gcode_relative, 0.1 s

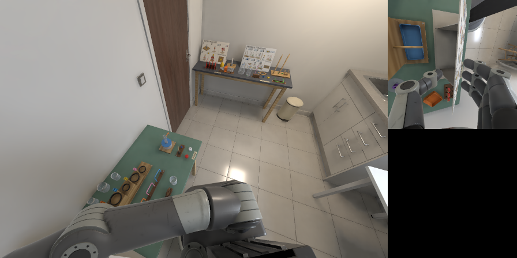R -179 650 302, -15 -27 -95, -46 -83 31, 45, tips 0 -35 176, 30 33 178, 0 33 178, -30 33 178. Base. Camera 15 146 997, 61 -9 -79, -14 -99 0

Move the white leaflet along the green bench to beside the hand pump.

G91 G1 X-2.8 Y-4.3 Z-9.3 A0.1 B0.5 C0.0 S46.0
